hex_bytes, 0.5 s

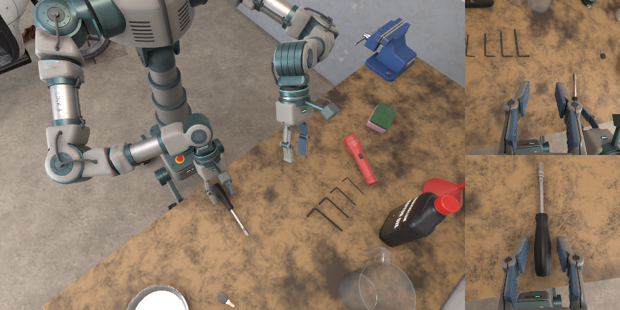R 1 768 276, 28 85 -44, -83 -1 -55, 42. L 179 593 321, 16 79 -58, -80 -24 -55, 38. Base. Camera 789, 4 88 46, 100 -4 0

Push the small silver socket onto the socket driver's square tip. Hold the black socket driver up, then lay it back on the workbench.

8047FE74780080080080B80080080080080080099C800800800
